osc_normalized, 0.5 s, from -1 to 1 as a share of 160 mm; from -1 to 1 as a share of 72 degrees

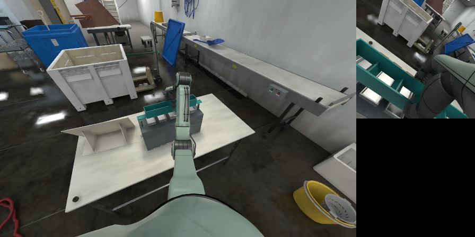R 704 315 364, -1 1 -100, 70 72 0, 54, tips 20 18 149, 27 91 150, 5 91 150, -16 91 145. Base. Head 21 45. Camera 106 30 881, 66 26 -71, 37 -93 0

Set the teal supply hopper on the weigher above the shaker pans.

[0.004, 0.003, -0.084, 0.000, 0.000, 0.000, 0.32, 0.000, 0.000, 0.000, 0.000, 0.000, 0.000, 0.000, 0.000, 0.000, 0.000, 0.000, 0.000, 0.000, 0.000, 0.000, 0.000, 0.000]
